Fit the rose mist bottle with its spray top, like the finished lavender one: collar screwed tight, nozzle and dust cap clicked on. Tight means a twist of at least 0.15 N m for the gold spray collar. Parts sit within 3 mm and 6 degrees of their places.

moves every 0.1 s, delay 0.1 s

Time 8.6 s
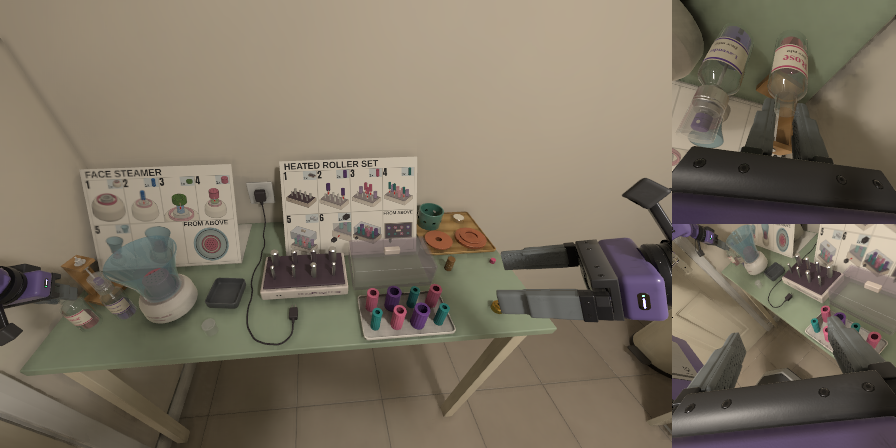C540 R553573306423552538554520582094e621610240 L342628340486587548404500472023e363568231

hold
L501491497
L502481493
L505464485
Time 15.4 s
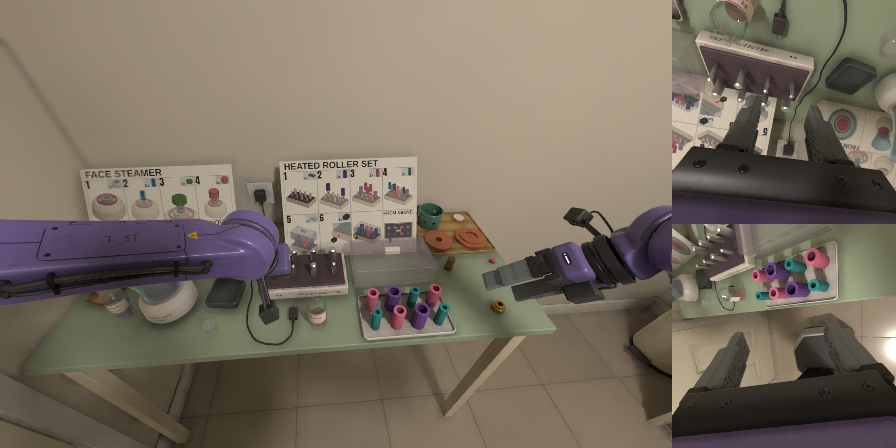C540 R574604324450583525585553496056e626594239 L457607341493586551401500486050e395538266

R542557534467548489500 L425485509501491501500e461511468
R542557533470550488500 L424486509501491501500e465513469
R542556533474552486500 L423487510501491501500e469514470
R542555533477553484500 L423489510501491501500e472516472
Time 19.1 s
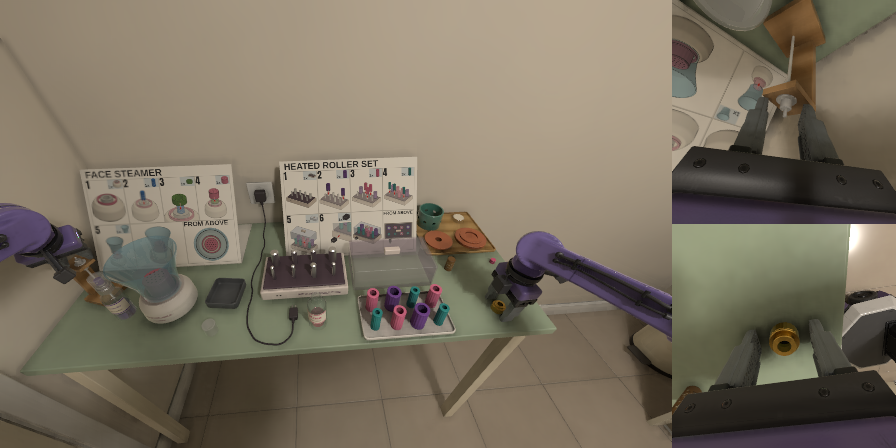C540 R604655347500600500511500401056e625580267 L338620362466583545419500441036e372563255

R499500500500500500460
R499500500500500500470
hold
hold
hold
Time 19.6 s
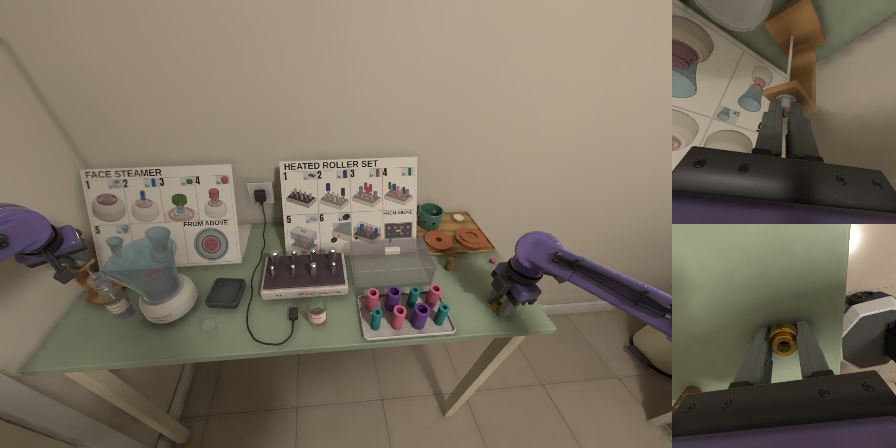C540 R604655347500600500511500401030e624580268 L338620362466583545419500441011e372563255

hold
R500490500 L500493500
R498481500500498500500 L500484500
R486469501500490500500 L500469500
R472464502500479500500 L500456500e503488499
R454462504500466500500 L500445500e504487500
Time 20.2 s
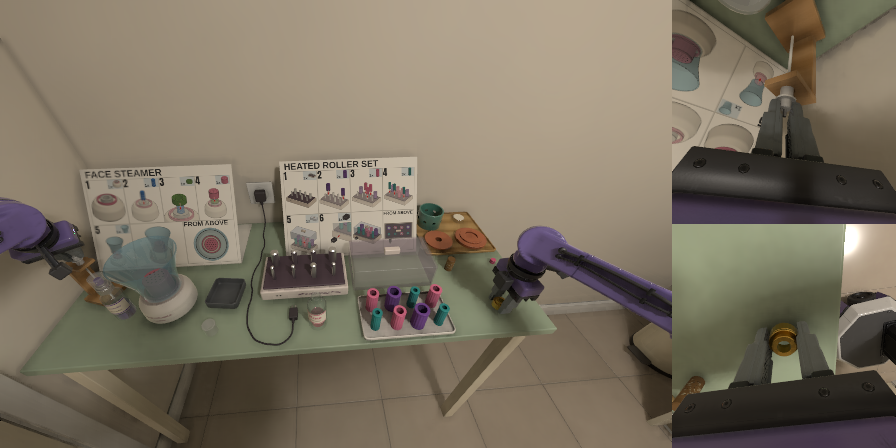C540 R601648347500600500517500402030e625579267 L337614362466583545419500441011e373560255

R442463506499456500500 L500441500
R435464507499451500500 L501438499
R433465506499449500500 L504439497500502500500
R432467506500449500500 L515442490500505500500
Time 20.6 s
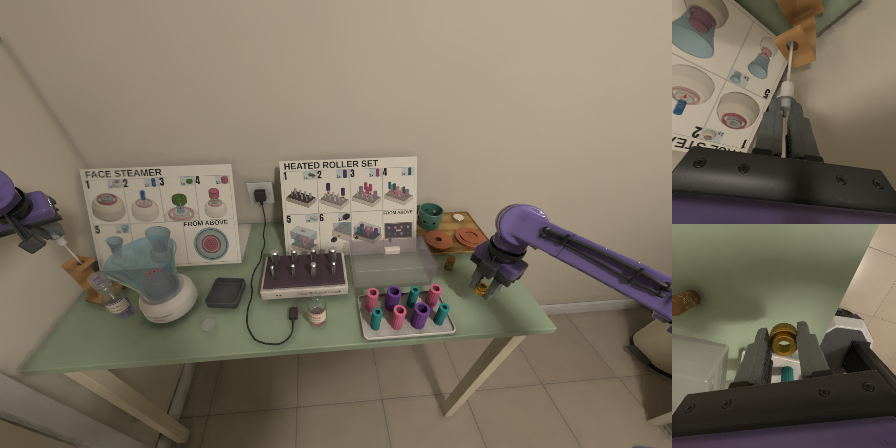C540 R582635349500600500563500422030e621575276 L338594362467583545419500441011e375554255

R431470506500449500500 L529448484500509500500
R430473506500450501500 L548460483500512500500e493488475
R429477506500450501500e468487540 L563473486499514500500e494491478
R427482507500450501500e464490540 L573482490499515499500e496494483
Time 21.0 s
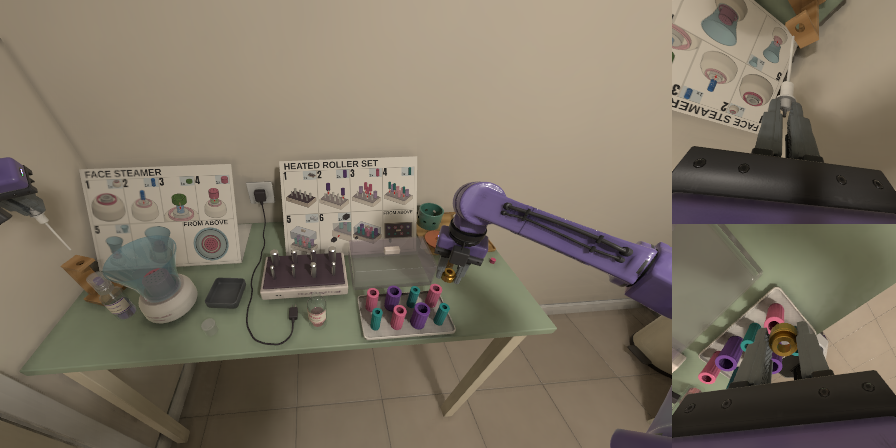C540 R559625352501600500596499472030e612569290 L348577357471582549414500450011e374549248

R426486508500449501500e459493540 L576486492499515499500e499492488
R425489508500449501500e454494539 L578486492499515499500e501491492
R426491507500450501500e451497536 L577487492499514499500e504490496
R430493505501454501500e451500532 L577489491499514499500e505489499
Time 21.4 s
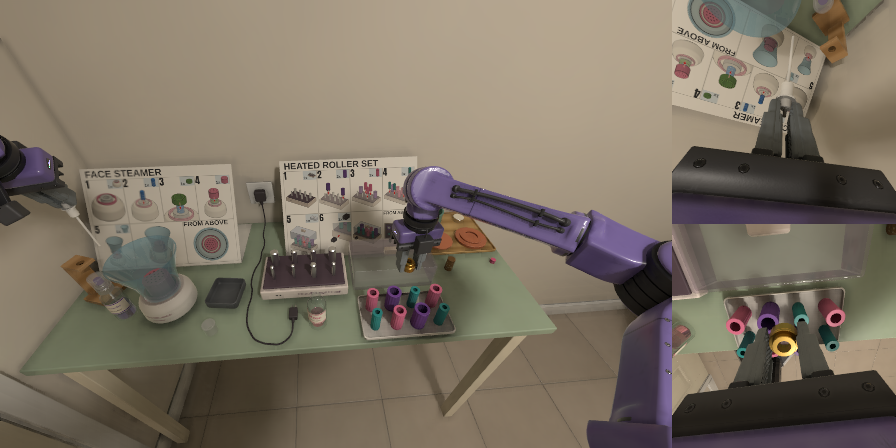C540 R533620354501600499595500532030e597567304 L374571354480582553406500465011e374546244

R439495505501460501500 L577492491500515500500e507489501
R456496504501471501500 L578496492500515500500e507489503
R474498503500482501500 L577499492500515500500e509489506
R489499502 L577504491499515499500e510490509
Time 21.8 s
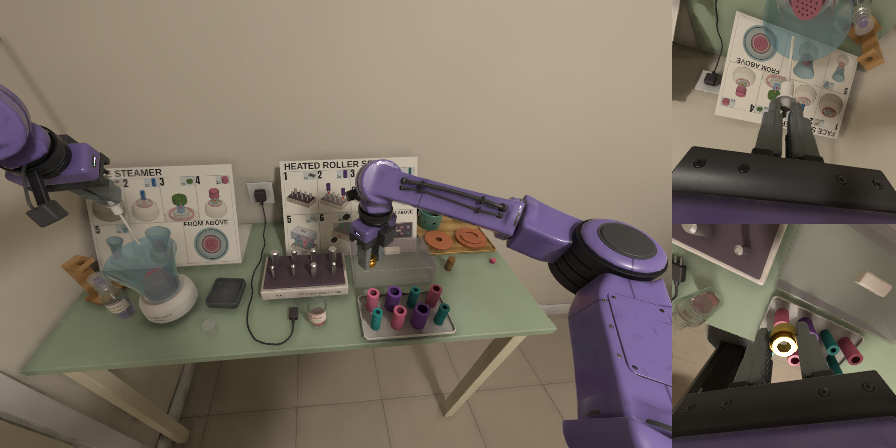C540 R514618356501600500572500570030e584567311 L400568351489582556402499481011e376542245

L577508491499515499500e511490511
L576512491500515499500e512491513
L574516491500515499500e513492515
L574520491500515499500e515493518
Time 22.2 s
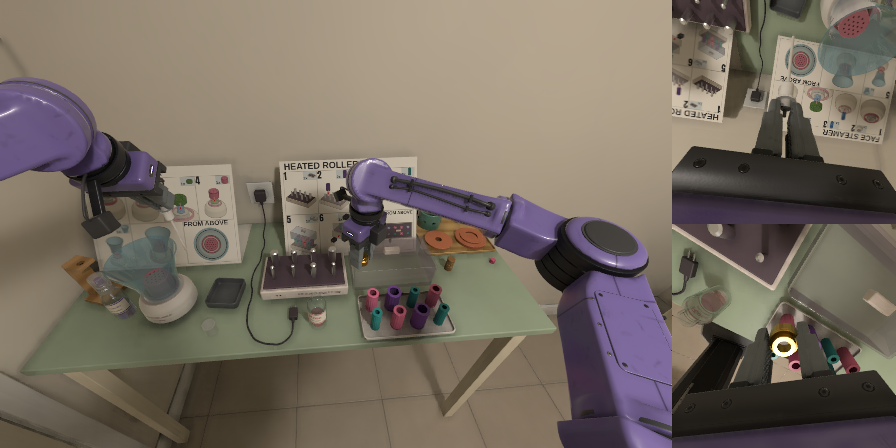C540 R512618356500600500569500573030e583568311 L425571348499583556400499498011e380539249

L573524491500515499500e517494521
L573527491500515499500e519495524
L573529491500515499500e522496526
L573530491500515499500e525497528
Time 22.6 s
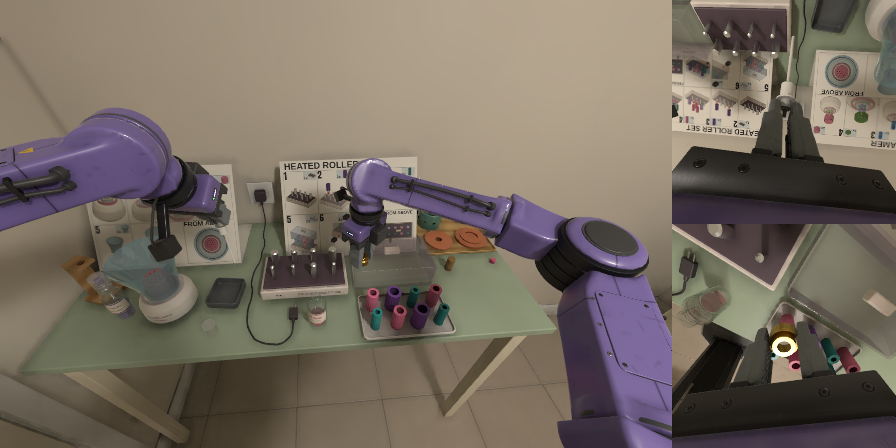C540 R512618356500600500569500573030e583568311 L450579345508583555401500515011e387537256

L573531491500515499500e528498530
L571530491500514500500e530500531
L566528491500513499500
L553522492500511499500
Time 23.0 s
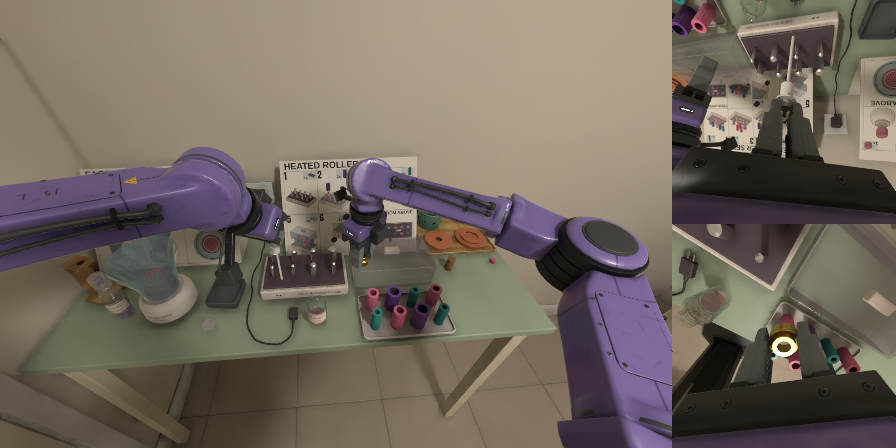C540 R512618356500600500569500573030e583568311 L474589342517583553405499532011e397536266

L537516495500508499500
L521509497
hold
hold
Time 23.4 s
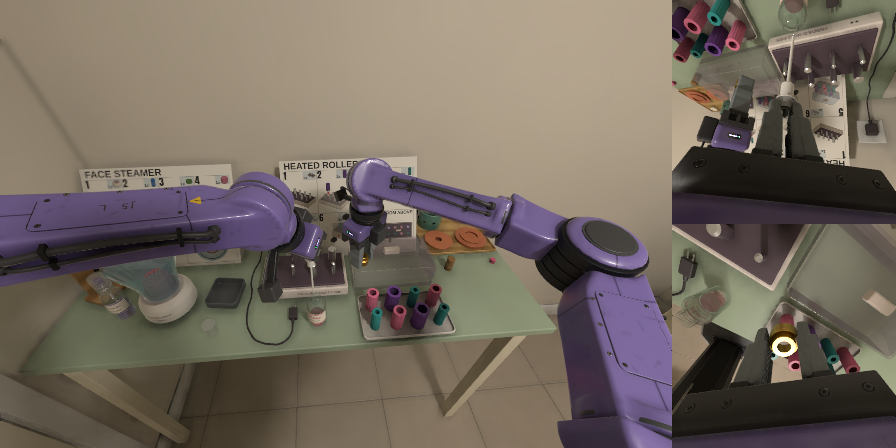C540 R512618356500600500569500573030e583568311 L486594340522583551408500540011e402536270

hold
L500503500
L500508500
L499517499e498507505
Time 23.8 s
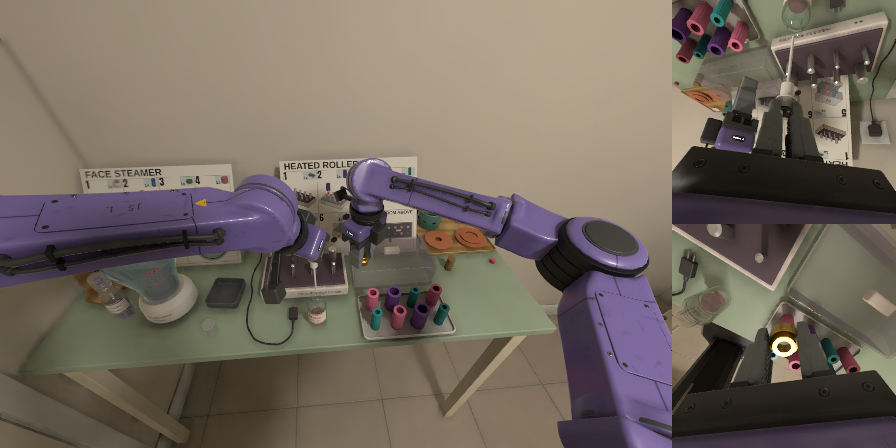C540 R512618356500600500569500573030e583568311 L487595340522583551408500540011e402536270

L499525499
L499533500
L500539500
L500541500e502513511
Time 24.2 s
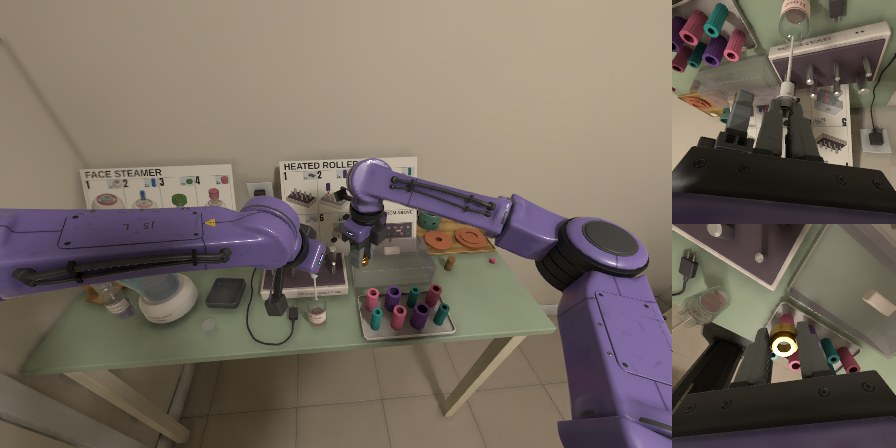C540 R512618356500600500569500573030e583568311 L486605340522583551408500540011e402539273

L500539500e501514511
L500531499e501513509
L500521499
L500511499
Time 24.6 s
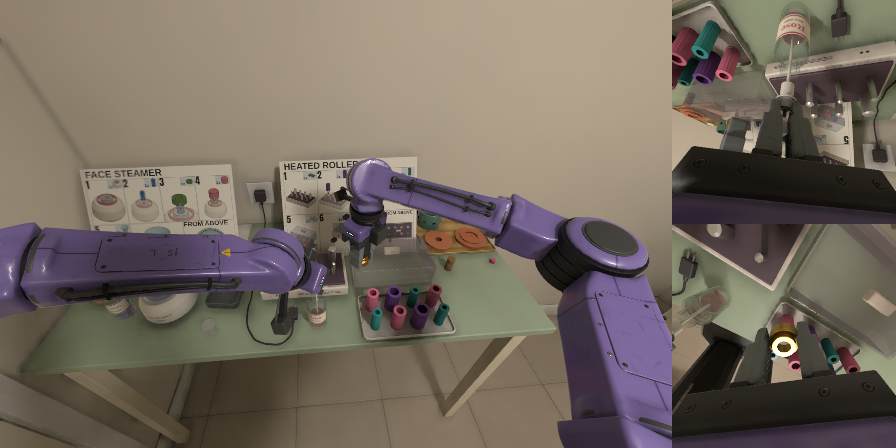C540 R512618356500600500569500573030e583568311 L486617340522583551408500540011e403543276

hold
hold
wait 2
L500501500
L500503501
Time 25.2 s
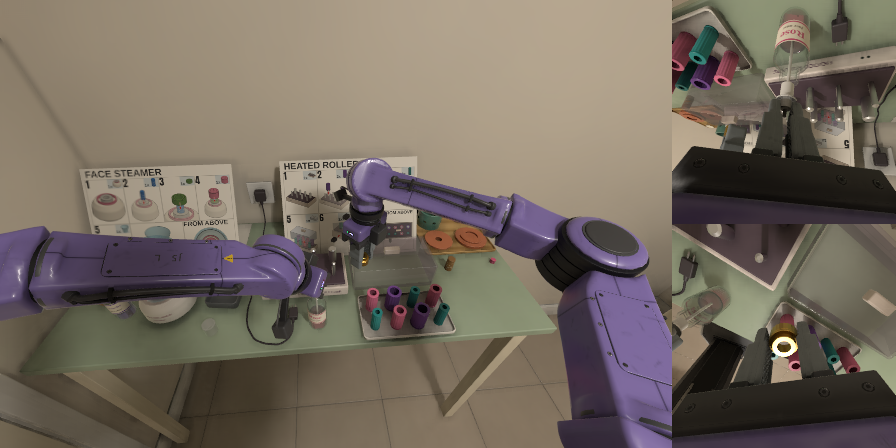C540 R512618356500600500569500573030e583568311 L486618340522583551408500540011e403544277

L500505501
L499506501
L499506500
L499506499
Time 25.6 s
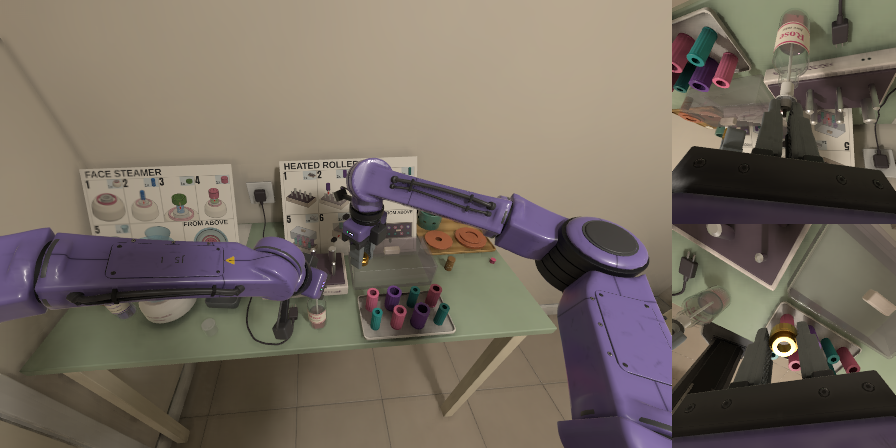C540 R512618356500600500569500573030e583568311 L486620340522583551408500540011e403544277

L500506499
L500507500
L500507500
L500507500
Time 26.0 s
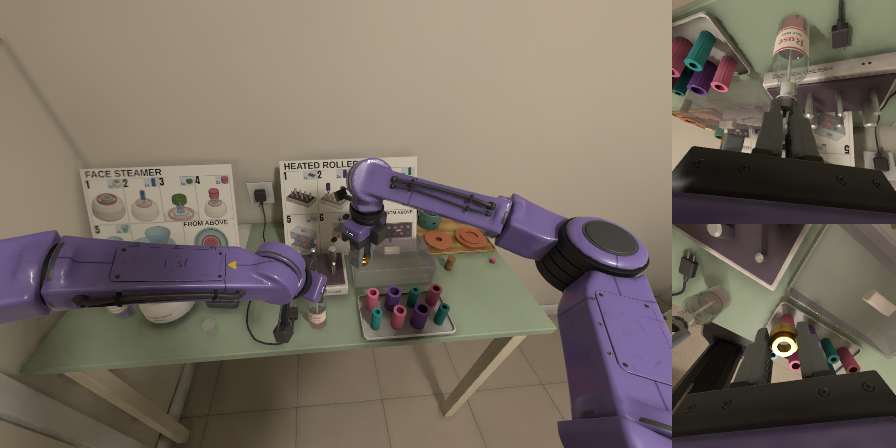C540 R512618356500600500569500573030e583568311 L486622340522583551408500540011e404545278

L500506500
L500506500
L500506500
L500505500
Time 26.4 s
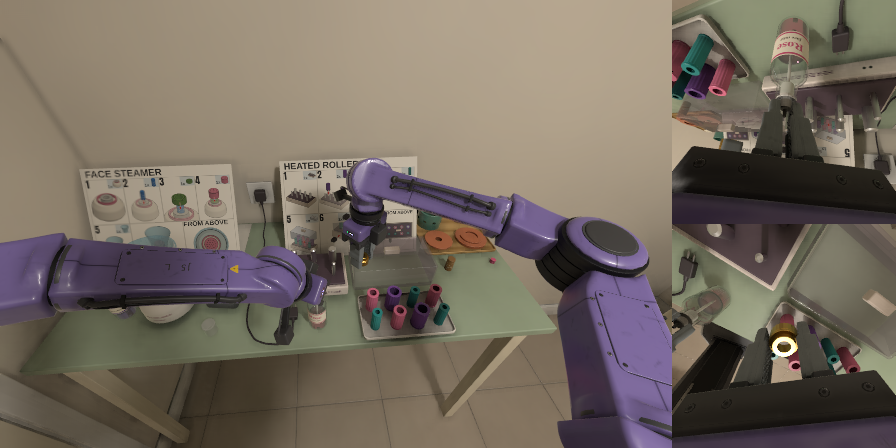C540 R512618356500600500569500573030e583568311 L486624340522583551408500540011e404546278

L500504499
L500500500
hold
hold
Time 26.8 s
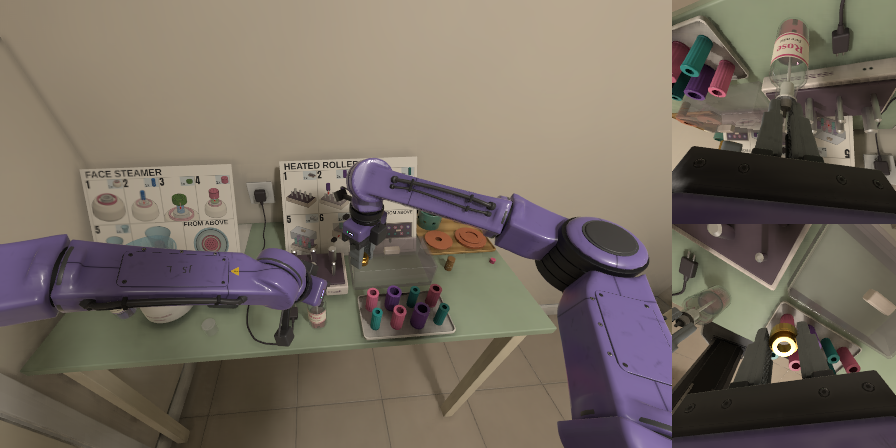C540 R512618356500600500569500573030e583568311 L486624340522583551408500540011e404546279

L500500500
hold
hold
L500500500500500500540
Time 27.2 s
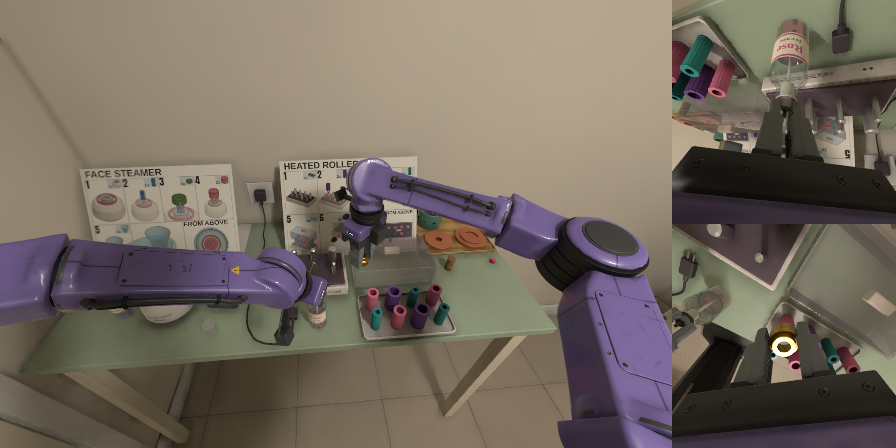C540 R512618356500600500569500573030e583568311 L486624340522583551408500540011e404546279

L500500499500500500540
L500500499500500500540
L500500499500500500528
hold
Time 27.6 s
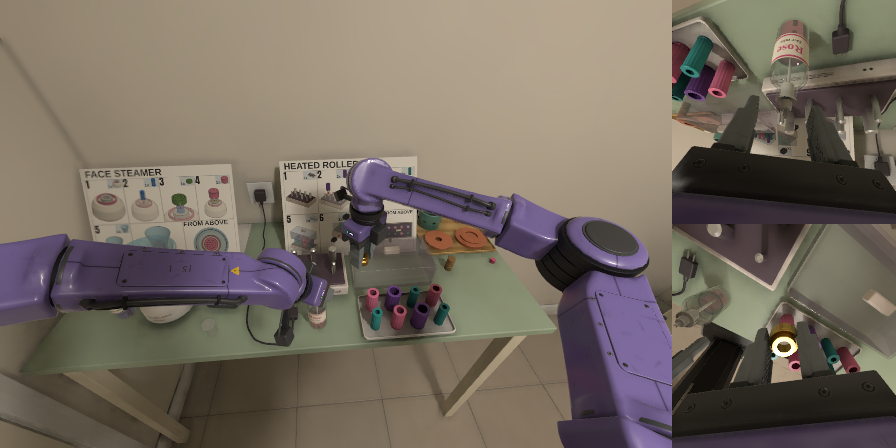C540 R512618356500600500569500573030e583568311 L486624340522583551408500540075e404546278

hold
R499500499 L500500500502499500500
R495498496500496500500 L500504499509494499500
R488497491500491500500 L500510497517488497500e509501505
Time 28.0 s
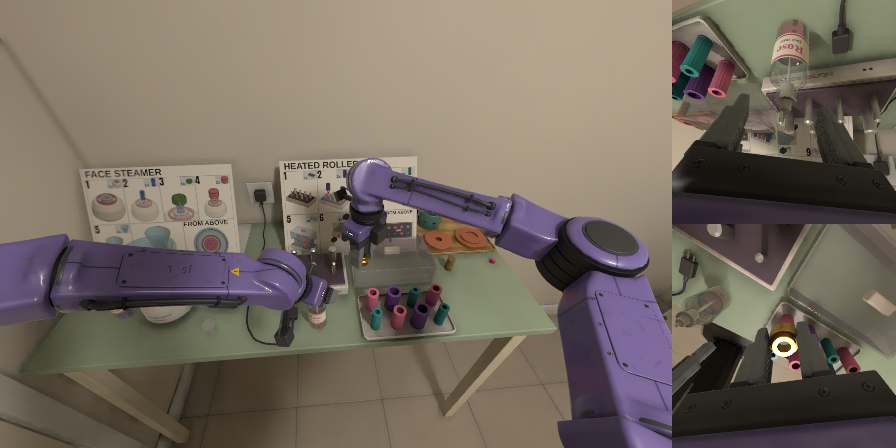C540 R512618356500600500568500573030e583568311 L486625340521581554407499538075e405545278

R476493483500482500500 L499527497524482495500e515518517
R464490475500474500500 L499540499528480493500e521539528
R453488468500467500500 L499545501529481492500
R448488465500463500500 L500538501526483493500
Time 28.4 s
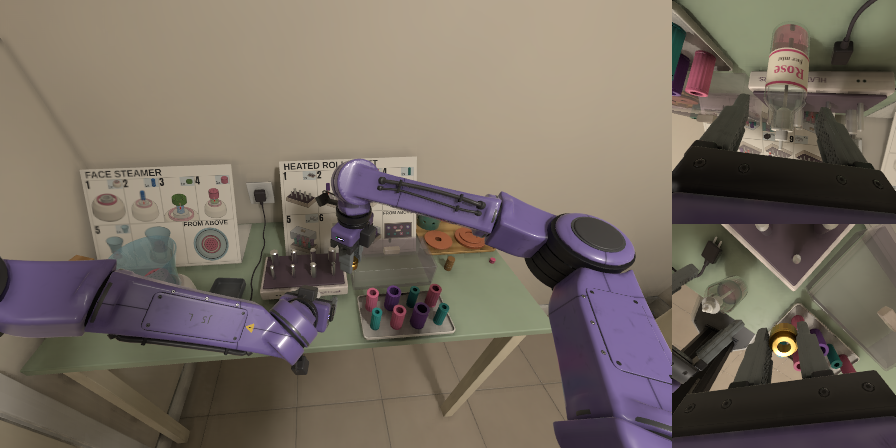C540 R501615349500600500547500589030e577567313 L485636340511561578401497516075e411555286

R451493466500462500500e468502508 L501524500519489495500
R458499470500462501500e469510508
R473511480500466501500 L500503499504498499500
R486518490500473501500
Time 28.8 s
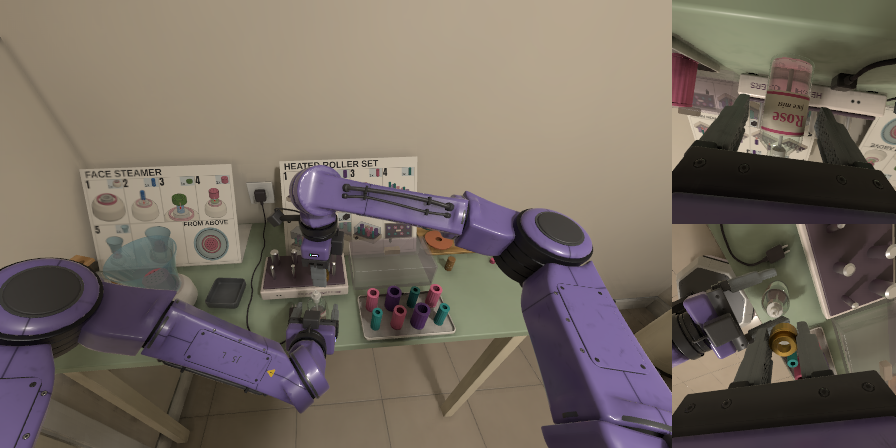C540 R486614338500600500504500600030e567569316 L486642340506547588400500506075e416565290

R496517498500483500500
L500501501500500500460
L500500500500500500460
R500500499 L500500500500500500460
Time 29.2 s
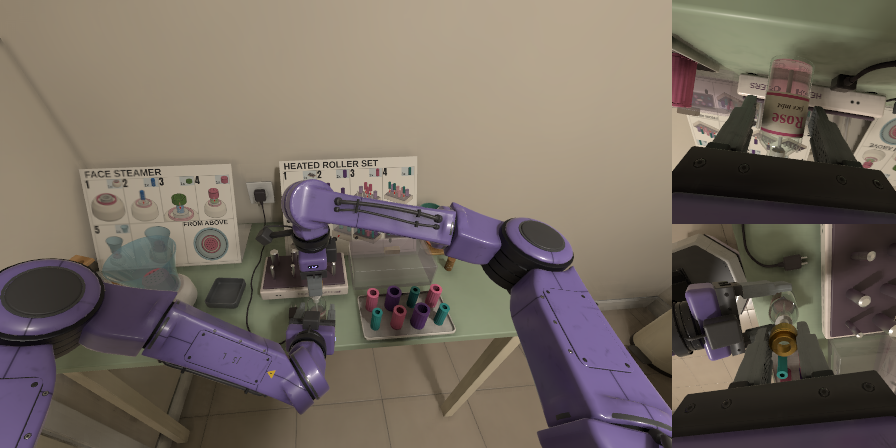C540 R485619338500600500489500599030e566572316 L486642339505547588400500506045e416565290

L500500500500500500490
L500500500500500500490
L500500500500500500490
hold
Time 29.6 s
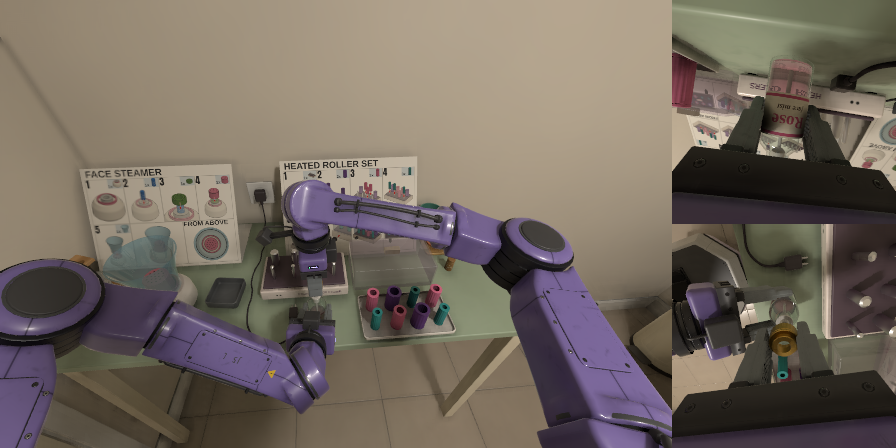C540 R485619338500600500489500599030e566572317 L486642340505547588400500506045e416565290

hold
hold
hold
R500501500
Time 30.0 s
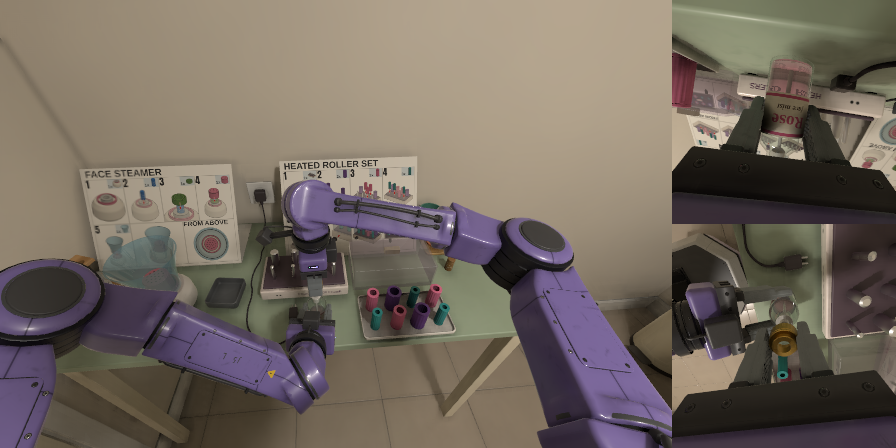C540 R485619338500600500489500599030e566572317 L486642340505547588400500506045e416565290

R499503500
R499505500
R499506500
R500507500
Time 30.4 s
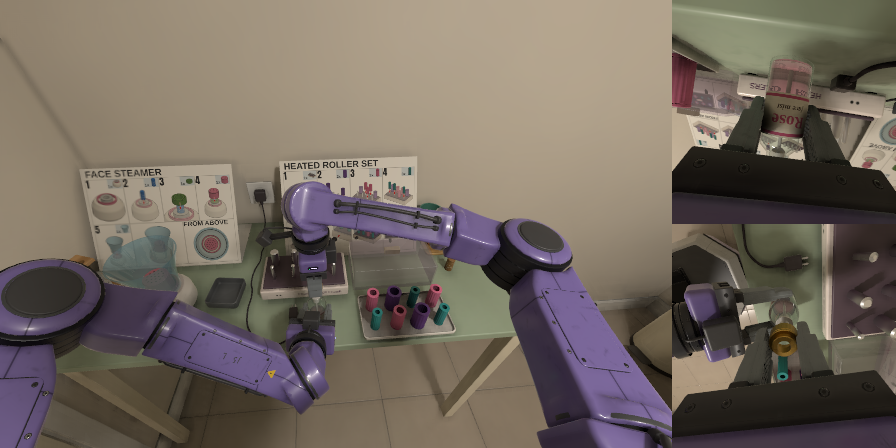C540 R485620338500600500489500599030e566573317 L486642340505547588400500506045e416565290

R500507499
R500507499
R500507500
R500507500
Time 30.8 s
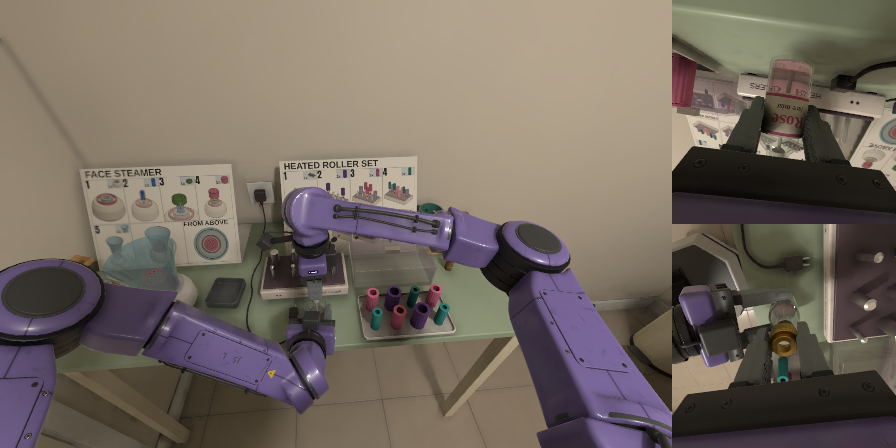C540 R485622338500600500489500599030e566574317 L486642340505547588400500506045e416565290

R500507500
R500507500
R500507500
R500507500
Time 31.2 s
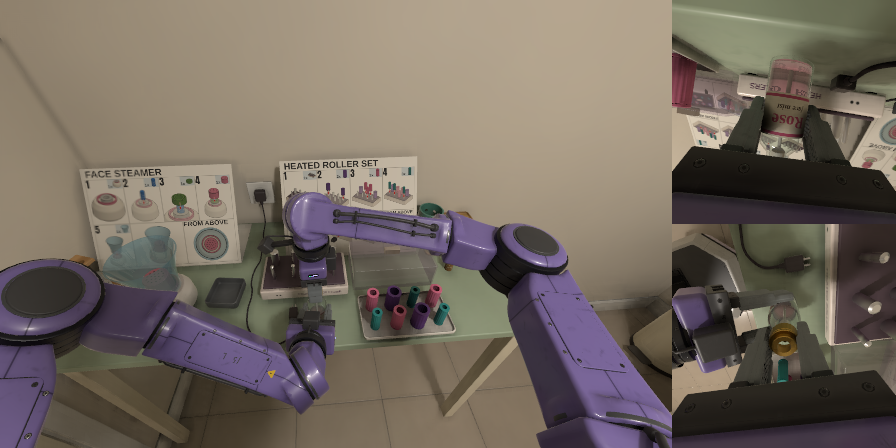C540 R485625338500600500489500599030e566575317 L486642340505547588400500506045e416565290

R500507500
R500507500
R500507500
R500507500
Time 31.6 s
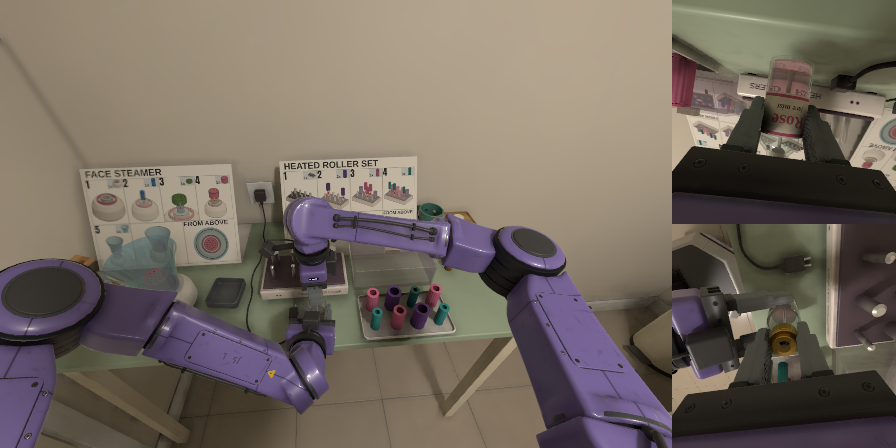C540 R485627338500600500489500599030e566577317 L486642340505547588400500506045e416565290

R500506500
R500505500
R500500500
hold
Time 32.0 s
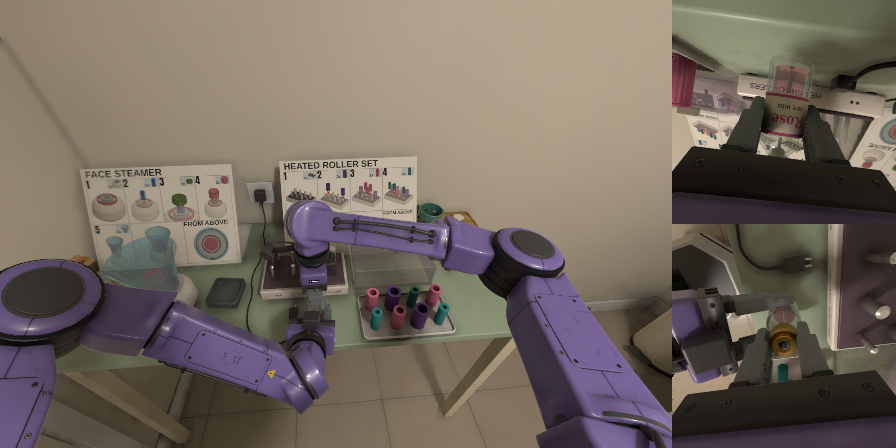C540 R485629338500600500489500599030e566577317 L486642340505547588400500506045e416565290

hold
hold
hold
hold
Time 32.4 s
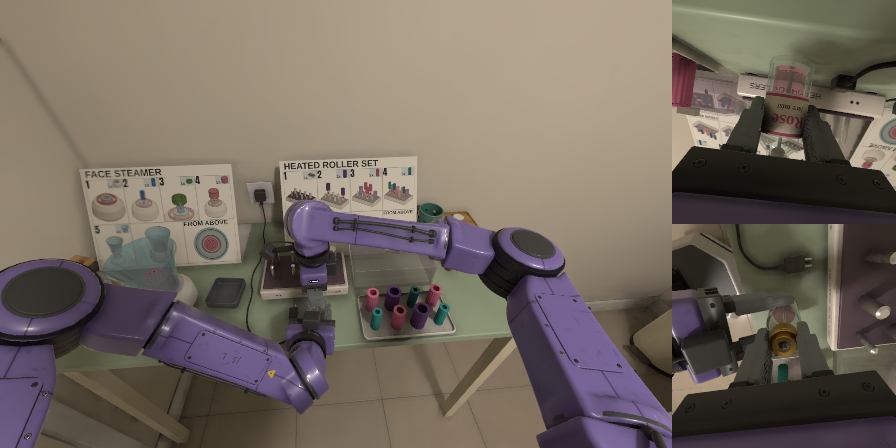C540 R485628338500600500489500599030e566577317 L486642340505547588400500506045e416565290

R500500500500522500500
R500500500500545500500e501485499
R500500500500562500500
R500500500500566500500e501481498
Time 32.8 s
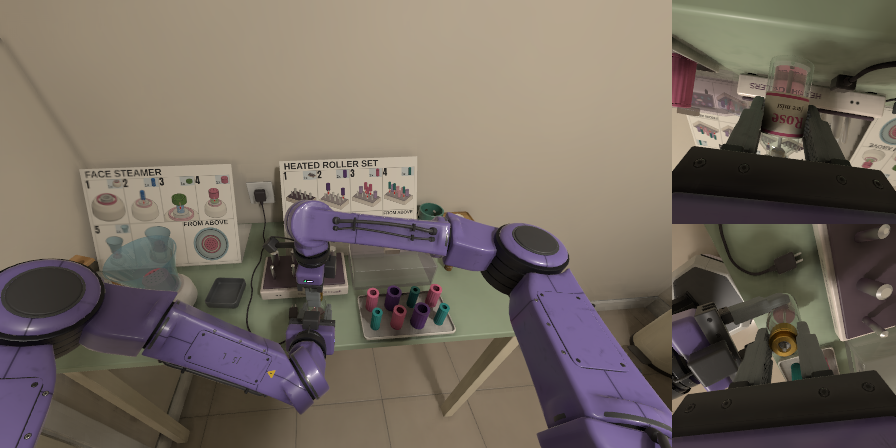C540 R485628338500600500529500596030e566573317 L486642340505547588400500506045e416565290

R500500500500567500500
R500500500500567500500e497481498
R500500500500568500500
R500500500500568500500
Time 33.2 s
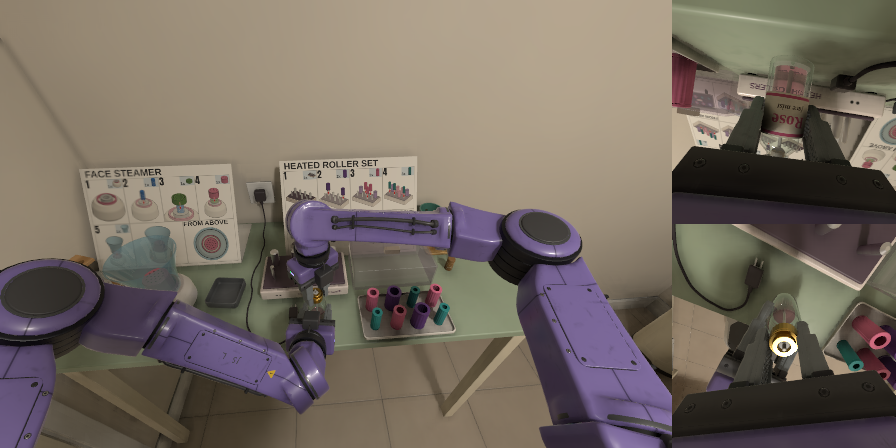C540 R485629338500600500588500547030e566566316 L486642340505547588400500506045e416565290

R500500500500568500500e496479496
R500500500500567500500
R500500500499567500500
R500500500499568500500e494478494
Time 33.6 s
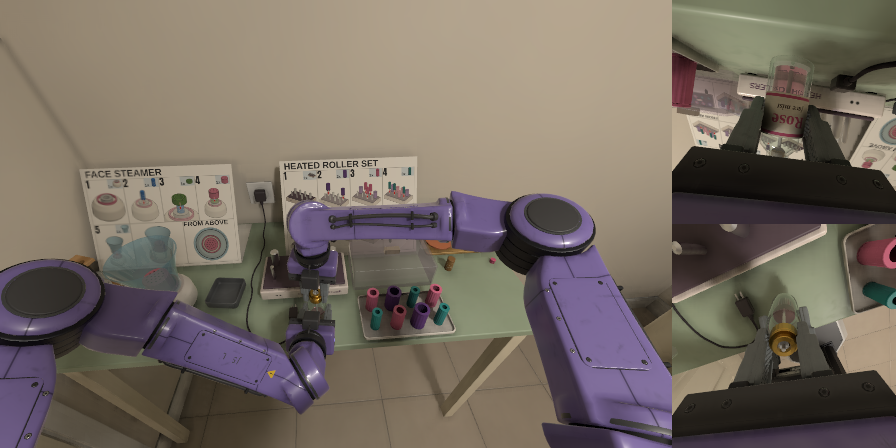C540 R485629338500600500595500469030e565558314 L486642340505547588400500506045e416565290

R499500499500568500500
R499500499500568500500e492479493
R499500499500568500500
R499500499499567500500
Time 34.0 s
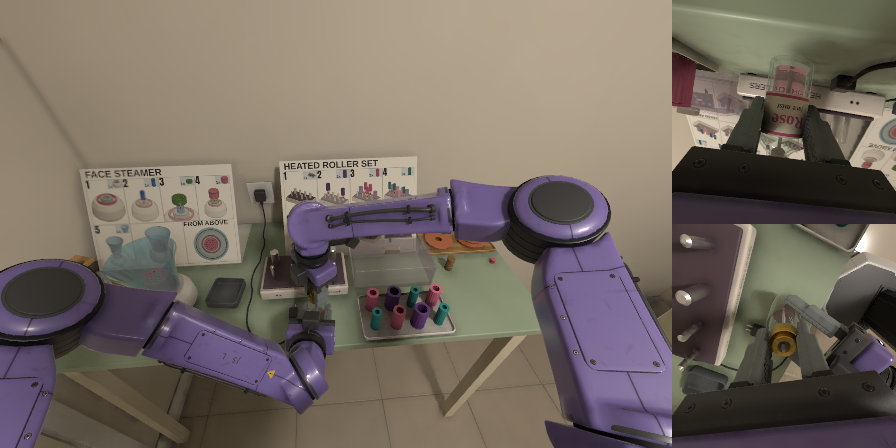C540 R485629338500600500544500410030e562551312 L485642340505547588400500506045e416565290

R499500499499567500500e489478490
R499500499499567500500
R499500499500568500500
R499500499500568500500e485478488
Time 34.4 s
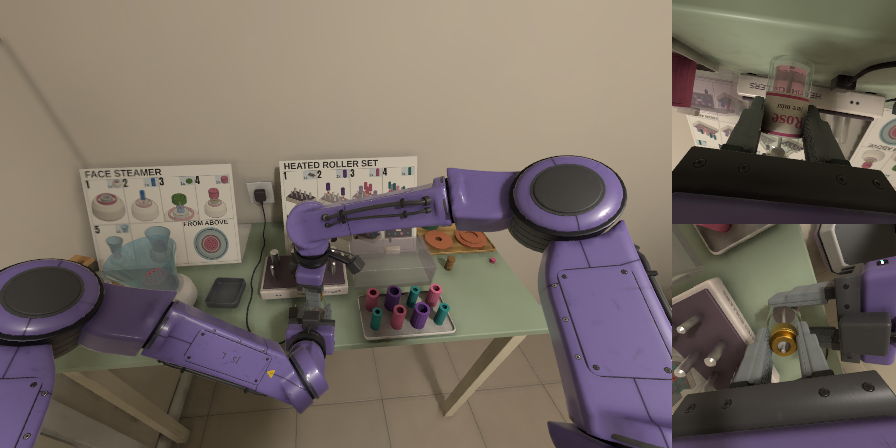C540 R485629338500600500466500406030e557542308 L485642340505547588400500506045e416565290

R499500499500568500500
R499500500499567500500
R499500500499567501500
R499500500500568501500e479482483
